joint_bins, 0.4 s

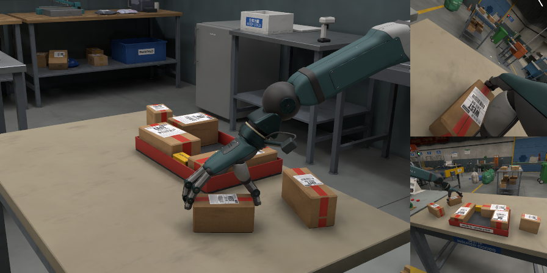R joints -76 75 41 26 1, 230 769 904, -1 1 -100, 25 97 1, 96, tips 18 -22 117, 20 117 118, 4 114 120. Torso joints 702. Base. Camera -597 1180 1358, 86 -39 -32, -41 -91 1

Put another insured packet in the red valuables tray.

127 118 147 111 162 255 128 127 127 128 129 127 128 129 127 128 128 128 128
